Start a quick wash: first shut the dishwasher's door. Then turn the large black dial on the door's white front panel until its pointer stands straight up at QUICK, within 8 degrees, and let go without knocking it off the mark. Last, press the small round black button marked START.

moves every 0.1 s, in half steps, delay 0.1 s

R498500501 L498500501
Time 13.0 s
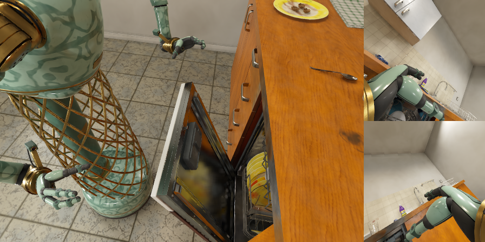C550 R447612298597490521515456411080t513490603i518589604m503590605e389580297 L508598406500485401410543493081t513510603i518411604m503411605e476568463

hold
R500496496494500501500
R504488491487498505500
R507482489482496508500
R511476487474496510500e516468463
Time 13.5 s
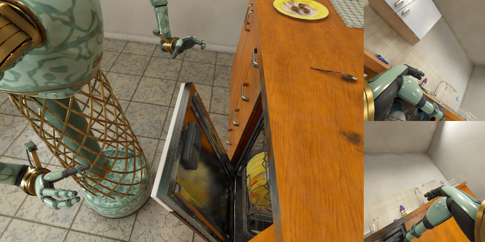C550 R448611297597493522516452414080t513490603i518589604m503590605e389578295 L508598406500485401410543493081t513510603i518411604m503411605e476568463

R517470486466494513500e526458453
R525468491461492513500e532452452
R530466499457490513500e541446451
R534464508455488514500
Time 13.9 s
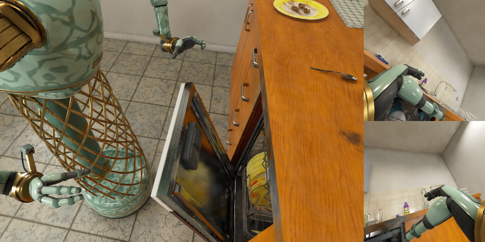C550 R452605295596508527525435428080t513490603i518589604m503590605e394569286 L508598406500485401410543493081t513510603i518411604m503411605e476568463

R540468521457484513500
R541472534457480513500
R539478544457478513500
R535484554460478511500
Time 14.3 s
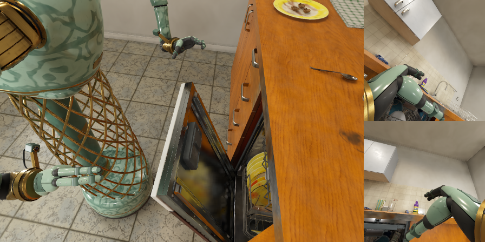C550 R460599299590529532541419457080t513490603i518589604m503590605e408557276 L508598406500485401410543493081t513510603i518411604m503411605e476568463

R526488561465476511500e588470493
R519492565468474509500e592478500
R513498566473476509500e582488506
R506500563476478507500e571494512
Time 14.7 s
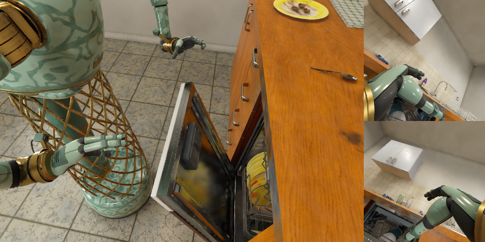C550 R467597312581546537553416489080t513490603i518589604m503590605e428550274 L508598406500485401410543493081t513510603i518411604m503411605e476568463

R500500556480480505500e564496514
R495500544486482504500e552500514
R496502533490486503500e536498511
R498500520495492503500e521500509
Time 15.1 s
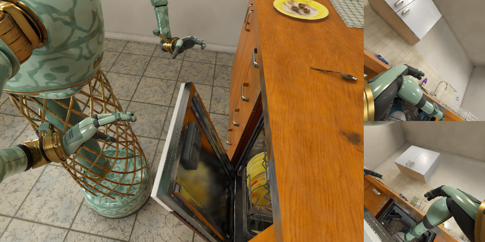C550 R468597324572556541557418510080t513490603i518589604m503590605e441550276 L508598406500485401410543493081t513510603i518411604m503411605e476568463

R498500508e509500504
Re504500502
R497500499
hold
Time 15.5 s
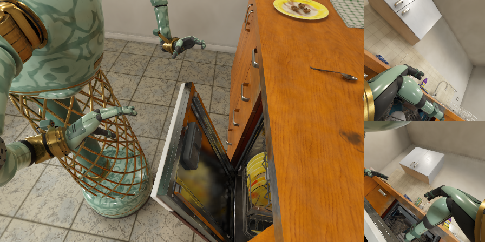C550 R467598327570558542558419514080t513490603i518589604m503590605e444550277 L508598406500485401410543493081t513510603i518411604m503411605e476568463

hold
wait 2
R496500500
hold
hold
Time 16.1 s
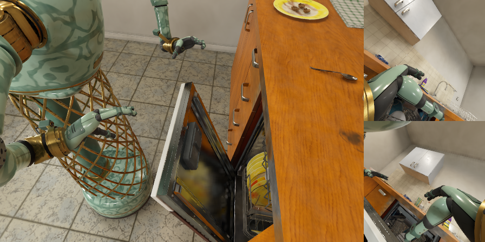C550 R467598327570557542558419514080t513490603i518589604m503590605e444550277 L508598406500485401410543493081t513510603i518411604m503411605e476568463

R498500501
hold
R501502509495498496500t500506501i500494501m500493500 L500502504506500499500
R510508529487494489500t500512501i500488501m500488500 L503510517520500498500
R518512547479490484500t500512501i500487501m500488500 L506516527530498496500
R524516558474490483500t500512500i500489500m500488500 L506518531535498496500
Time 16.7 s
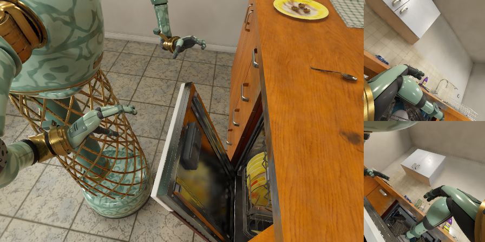C550 R468598329572557541554418519074t513495604i518582606m503583605e443552277 L508599408500491400410544496081t513510603i518411604m503411605e475566464

R529518559473492485500t500503500i500499500m500499500 L506518531535500496500
R537516548478496490500t501518499i500490499m500494499 L508518530535498496500
R535510533484500493500t500504500i500496500m500495500 L509518527535498496500
R518504515m500495500 L507518528535498496500
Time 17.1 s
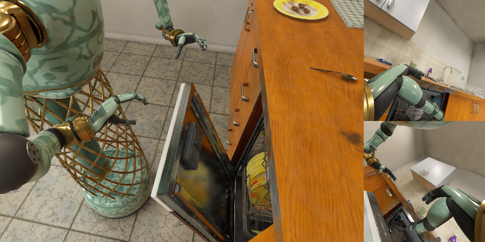C550 R476602341576555534544418536054t513507605i518573606m503575605e449559280 L510604415501518402412546507081t513510603i518411604m503411605e472561469

R502502503499500498500i500501500 L505516525529498497500
L502508511515500498500
hold
hold
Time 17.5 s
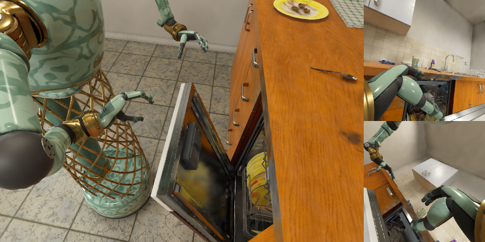C550 R478602343577555532542418539048t513509605i518569605m504570605e451560282 L512608420503537407412545516081t513510603i518411604m503411605e469557471

R499500498
hold
hold
R496500498 L494498497
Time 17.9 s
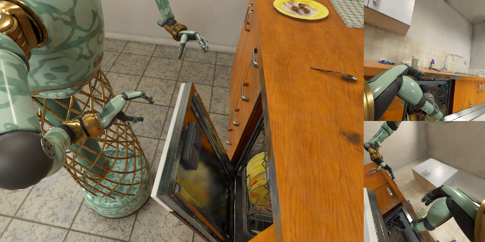C550 R478602343577555532542418539048t513509605i518570605m504570605e451560282 L512608420502537407412545516081t513510603i518411604m503411605e469557471

hold
L496498498
hold
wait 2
R497506499 L497504499
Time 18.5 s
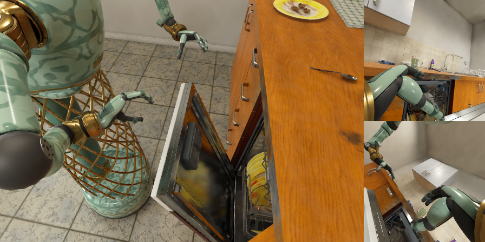C550 R478602343577555532542418539048t513509605i518570605m504570605e451560282 L512608419502537407412546516081t513510603i518411604m503411605e469557471

R497514499e503512501 L497512499e502514499
R499524498e502522499 L499524498e500526500
R499534498e502532499 L499534498e500536500
R497544499e503542501 L497542499e503542498
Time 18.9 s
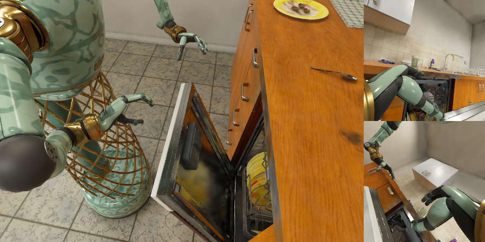C550 R478606343577555532542418539048t513509605i518570605m504570605e451563282 L512611419502537407412546516081t513510603i518411604m503411605e469560471

R497552499e504550502 L497550499e507548496
R497554499e502550503 L499552498e508550493
R497544499e501540502 L499542498e505542497
R497538499e503536501 L497538499e503536498
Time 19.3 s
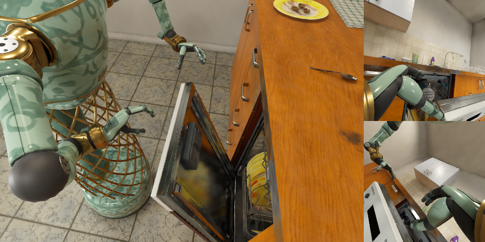C550 R478617343577555532542418539048t513509605i518570605m504570605e451574282 L512622419502537407412546516081t513510603i518411604m503411605e470570471

R497538499e502536499 L497540499e502540499
R497538499e500536500 L499538498e500538500
R499536498e500534500 L497534499e502534499
R499536498e502534499 L497534499e502534499
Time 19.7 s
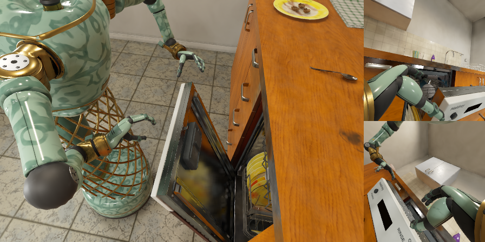C550 R478625343577555532542418539048t513509605i518570605m504570605e451582282 L512630419502537407412546516081t513510603i518411604m503411605e470579470

R497538499e502536499 L499538498e500538500
R497540499e500538500 L499540498e502540499
R497538499e500536500 L497536499e502538499
R497538499e503534501 L497536499e502536499
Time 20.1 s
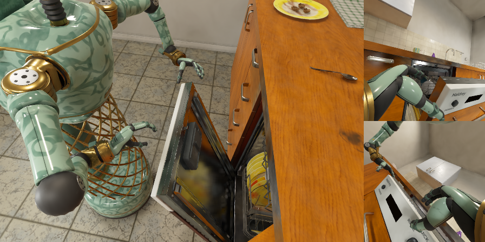C550 R478635343577555532542418539048t513509605i518570605m504570605e451593282 L512640419502537407412545516081t513510603i518411604m503411605e470589471

R497534499e502532499 L497534499e502534499
R499536498e502534499 L499536498e502536499
R499540498e502538499 L500538500e502540499
R498542501e500540500 L498540501e502542499
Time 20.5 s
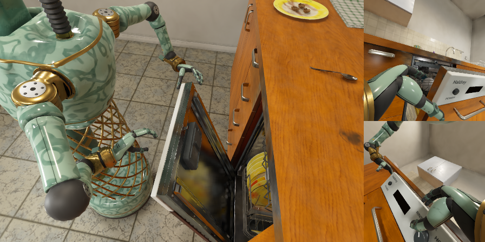C550 R478642342577555532542418539048t513509605i518570605m504570605e451599282 L512647419502537407412546516081t513510603i518411604m503411605e470596470

R498536501e500534500 L497536499e500536500
R497530499e502528499 L497528499e498530501
R497522499e500522496 L499520498e494524506
L499510498e496516505
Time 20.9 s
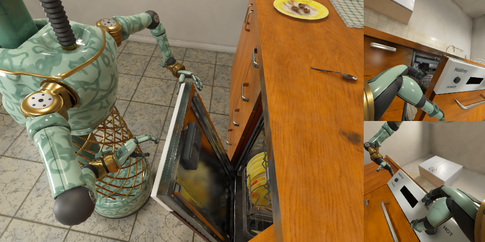C550 R478650343577555532542418539048t513509605i518570605m504570605e451607282 L512655420502537407412546516081t513510603i518411604m503411605e469604471

R499502498
L497500499
hold
hold
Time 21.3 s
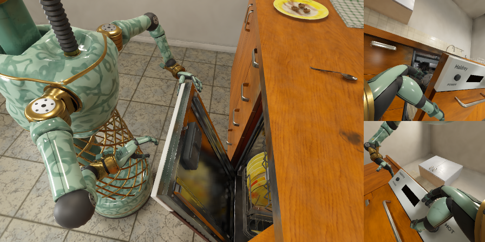C550 R478651343577555532542418539048t513509605i518570605m504570605e451609282 L512656419502537407412546516081t513510603i518411604m503411605e468605472

R527506503495502499500
R557510507489504497500
R563502505491504496500
R560492500492506498500
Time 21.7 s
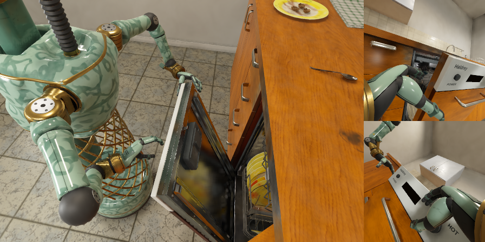C550 R485652343578556529542419542048t513509605i518570605m504570605e454608283 L512656419502537407412546516081t513510603i518411604m503411605e469605471

R562480495494508497500
R568472491496508498500
R581466488495508499500m499504501
R591462485494510497500
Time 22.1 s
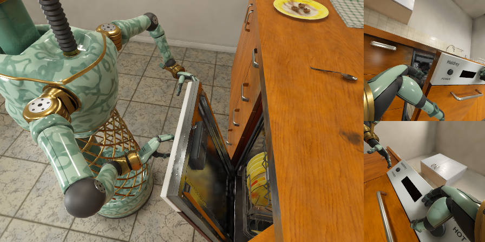C550 R498648342580555523542420544047t513509605i518570605m504567605e458602285 L511656419502537407412546516081t513510603i518411604m503411605e469606471

R595464485494512497500m499505501
R593466486492512498500
R593470486493512495500m498506501
R596474486492512493500
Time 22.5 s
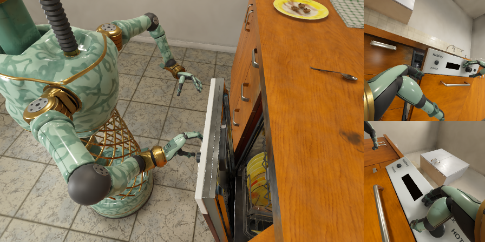C550 R519641339583555513544422545047t513509605i518570605m504567605e462593289 L512656419502537407412545516081t513510603i518411604m503411605e469606471

R597478484492512493500m498507501
R594484483492512491500m499508501e531510533
R582492483491512489500m499508500
R569496483489510488500
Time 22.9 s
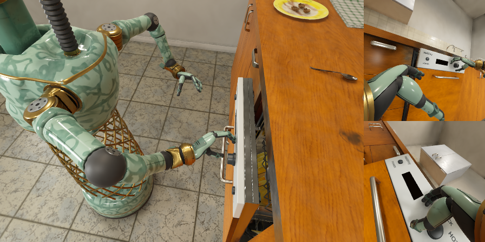C550 R541636336586550503544423546047t513509605i518570605m503568605e468591295 L512656420502537407412545516081t513510603i518411604m503411605e469605471

R553496488491508489500
R541496491494506490500
R531496494495504491500m500503501
R519496496493502492500m501497500
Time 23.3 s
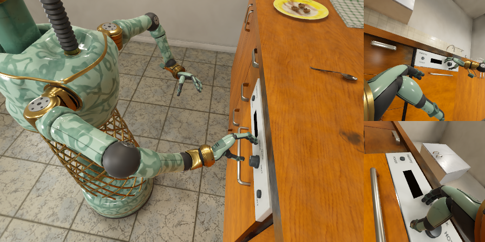C550 R554635333590543494540422548050t513509605i518570605m502574605e473595302 L512656419502537407412545516081t513510603i518411604m503411605e469605471

R493496495492502491500m501495500
R469494490493502488500
R465492479490502483500
R472490472484500477500
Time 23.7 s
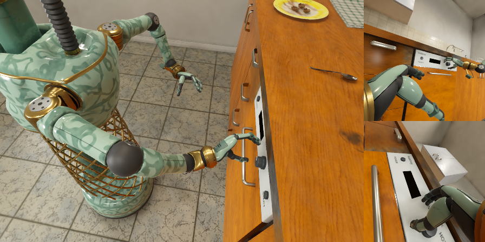C550 R554634331593536491535422552049t513509605i518570605m503571605e473596302 L512656419502537407412546516081t513510603i518411604m503411605e469605471

R482490469483502475500
R489492469484502477500
R494496481491502484500
hold
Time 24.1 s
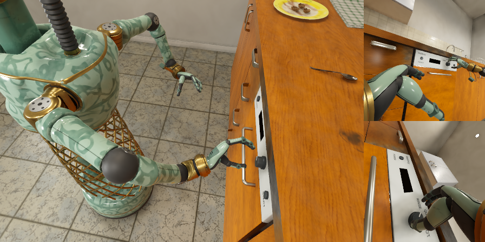C550 R550631325598518487522424561048t513509605i518570605m503570605e471598299 L512656419502537407412546516081t513510603i518411604m503411605e469605471

R497498499499500498500
hold
R501500497t500503500i500498500m500497500
R513502490t500508500i500495500
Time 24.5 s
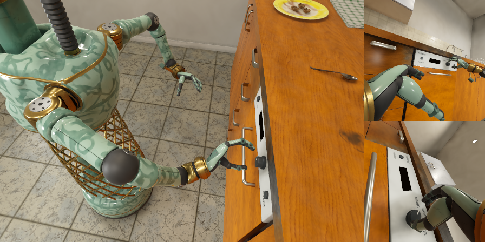C550 R550631324598514486520424562048t513509605i518570605m503570605e471599299 L512656419502537407412546516081t513510603i518411604m503411605e469605471

R525502483t500503500i500497500m500497500
R527502487t500505500i500496500m500498500
R523500492t501514498i500490499m500493499
R513500495t500504500i500495500m500495500
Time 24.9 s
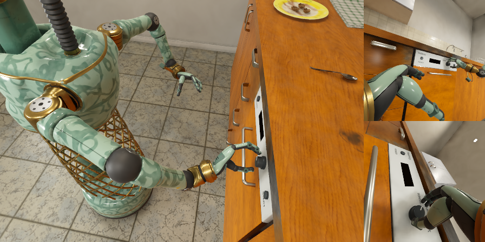C550 R556631322598515486520424562038t513515605i518565605m503566605e473601302 L512656419502537407412545516081t513510603i518411604m503411605e469605471

R505498497t500504499i500497499m500497499
Rt499498500i500501500m500499500
Rm500499500
Rt500501500m500500501
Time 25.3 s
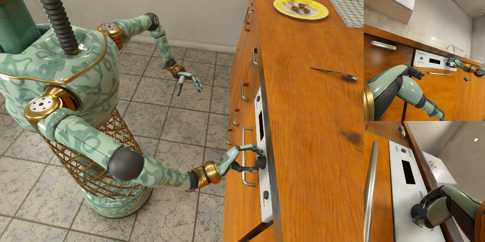C550 R557631321598515486520424562030t513518604i518561605m503562605e473602303 L512656419502537407412546516081t513510603i518411604m503411605e469605471

R497500499t501513498i500493499m500497500
Rt502524493i499485496m500493498
Rt503531488i499480494m500490497
hold
R497498499506500499500t503531487i500479493m501489496
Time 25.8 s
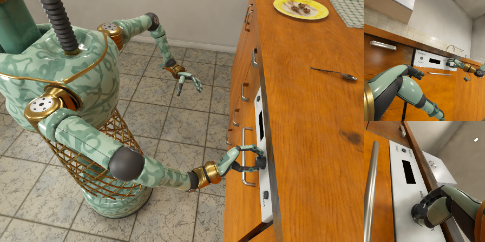C550 R557631321598515486520424562026t513521604i517559605m503560605e473602303 L512656419502537407412546516081t513510603i518411604m503411605e469605471

R497498499517500497500
R497498499526500497500i499479493
R497498499529500495500m500488496
R497498499532500495500
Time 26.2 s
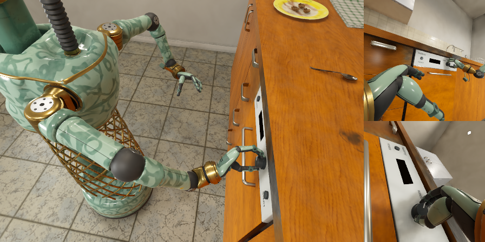C550 R557631321598515488519416551025t510521604i519558605m504561605e473604304 L512656419502537407412546516081t513510603i518411604m503411605e469605471

R496498498534500494500t508531487
R498498497534500494500
R498498497534500494500
R496498498534502494500
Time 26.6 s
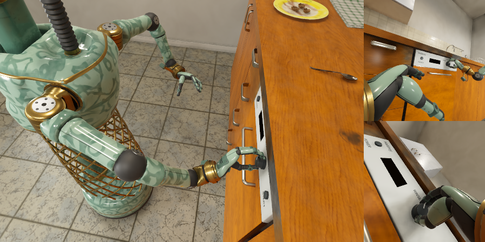C550 R557631322599513492515405528025t510521604i519558605m503560605e473609305 L512656419502537407412546516081t513510603i518411604m503411605e469605471

R496498498534502494500
R498500497534500494500t508532486m501489496
R498500497532500495500
R496500498532500495500
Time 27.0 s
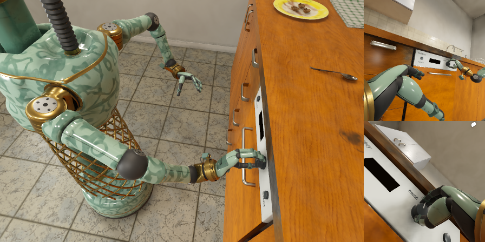C550 R557631321599511495511401503025t512521604i518558605m503560605e474613308 L512656419502537407412546516081t513510603i518411604m503411605e469605471

R497500499534500494500e498524513
R497500499525500495500
R497500499511500498500
hold
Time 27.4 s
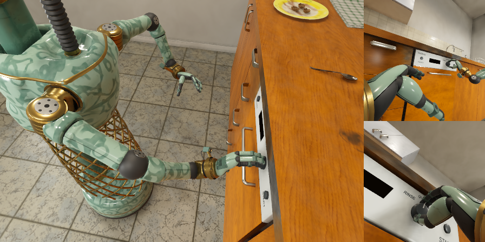C550 R557631321600508496507402484025t513521604i518559605m503560605e473617310 L512656419502537407412546516081t513510603i518411604m503411605e469605471

hold
Rt505525491i499484495m500492497
R495498499t502509498i499495499m500497499
R491498501t500499500i500501500m500501500
R487498501t500498500i500502500m500502500
R479498500t500497500i500503500m500503500
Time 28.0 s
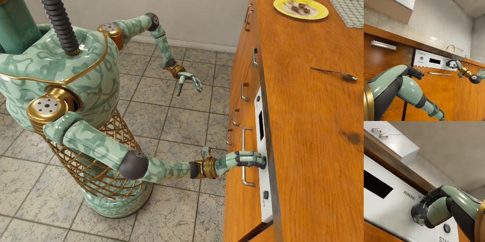C550 R557631322600508496508402483029t512519604i519561605m503561605e473616309 L512657419502537407412545516081t513510603i518411604m503411605e468605472

R474498499501500502500t500499500i500501500m500501500
R470498487501502509500t500498500i500499500m500499500
R466498473501502518500t500504500i499496500m500496500
R472496456502504524500t500505500i499495500m500495500
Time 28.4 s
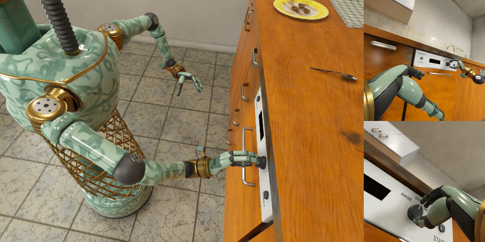C550 R552631321599512495511402483031t512518604i519562605m503562605e472613304 L512656420502537407412546516081t513510603i518411604m503411605e468605472

R482496441503506526500i499495500m500495500
R490496434503504526500t500504500i500495500m500495500
R496496433502504527500t500503500i500495500m500495500
R499496438502506524500t500503500i500495500m500495500
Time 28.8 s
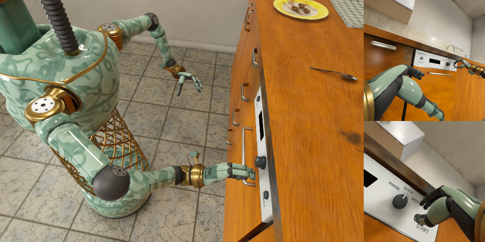C550 R548631307594533493531407480019t513523604i518555605m503556605e464602291 L512656419502537407412546516081t513510603i518411604m503411605e469605471

R501498449502504520500t500503500i500495500m500495500
R501498469t500504500i500495500m500495500
R498498489499502503500t500504500i500495500m500495500
Rt500504500i500495500m500495500
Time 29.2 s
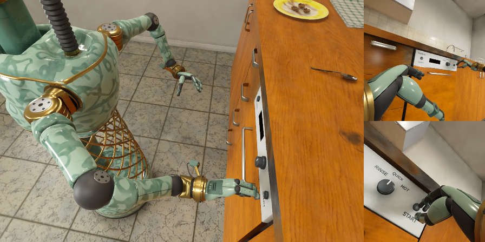C550 R548631298589544491541411479009t513527604i518549605m503550605e461599288 L512656419502537407412546516081t513510603i518411604m503411605e469605471

R498500501t500504500i500495500m500495500
Rt500504500i500495500m500495500
R506500499t500504500m500496500
R517500497t500505500
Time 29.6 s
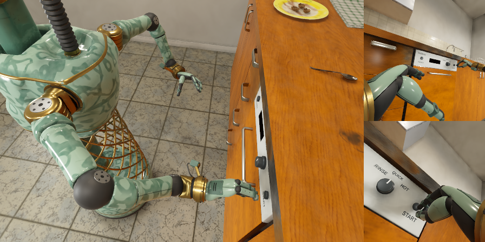C550 R548631298589544490541411479001t513531604i518544606m503544605e461599288 L512656419502537407412546516081t513510603i518411604m503411605e469605471

R521500497t500505500
R519500496t500504498i500496498m500498499
R514500496t501513495i499490496m501495498
R510500497t501508497i499494498m500497499
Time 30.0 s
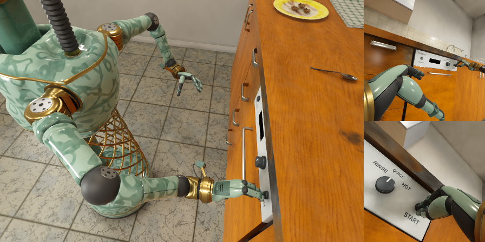C550 R553631297589544490541411479000t512534604i518542605m503541605e464600291 L512656419502537407412546516081t513510603i518411604m503411605e469605471

R507500496t501503499i499498499m500499500
R503500498t501503499
Rt501503499i501500500
hold
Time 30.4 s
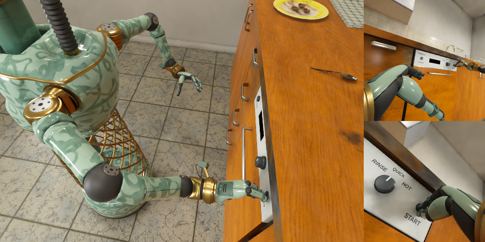C550 R555631297589544490541411479000t511533605i517539604m503540605e465600291 L511656420502537407412546516081t513510603i518411604m503411605e469605471

hold
R483500503t501504499m500501500
R465502507t501503499i500502501
R444502511t500495500i501510502m500509501
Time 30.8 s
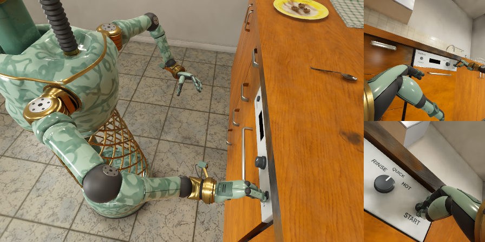C550 R553631297589544490541411479000t512533605i518540605m503540605e464600291 L512656419502537407412545516081t513510603i518411604m503411605e469605471

R427504514t500479501i501523503m499521502e467500471
R418506515t500470500i501531500m500528500e462506471
R418508515t500475500i499527499
R429508513m501516499
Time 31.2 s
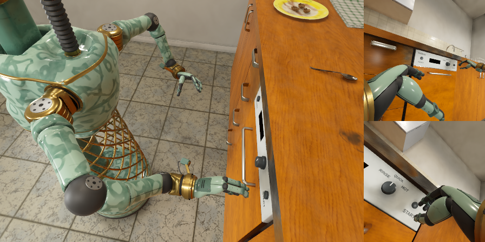C550 R539632301589544490541411479030t512517606i519561608m503559607e457599284 L511656419502537407412546516081t513510603i518411604m503411605e469605472

R444506511t501494499
R469502506i499501499
R489502502
hold
